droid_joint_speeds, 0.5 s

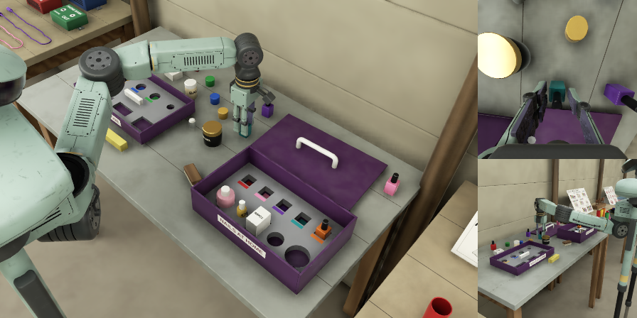R joints -50 105 92 84 75 89 44, 795 79 44, 0 0 -100, 98 22 0, 37. Torso joints 573. Base. Camera 96 -632 914, 48 51 -71, 73 -68 1

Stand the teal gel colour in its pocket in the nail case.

[0.00, 0.00, 0.00, 0.00, 0.00, 0.00, 0.00, 0.81, 0.000, 0.000, 0.000, 0.000]
